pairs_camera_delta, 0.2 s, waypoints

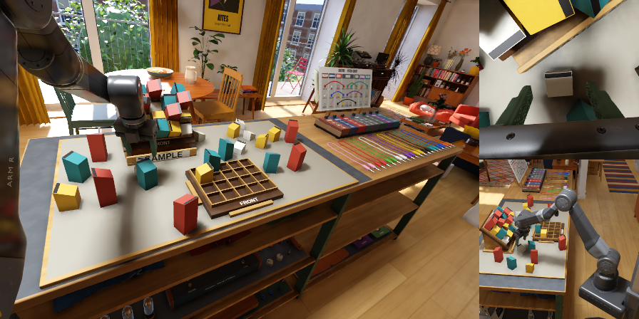R -325 -28 768, -13 69 71, 99 12 7, 72. Base. Camera 515, 14 -85 -51

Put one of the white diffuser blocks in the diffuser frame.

position x=-3 y=+3 z=+2 rotation rx=+0.5 ry=+0.3 rz=+0.6 | base forward=+0 left=+0 turn_left=+0.0
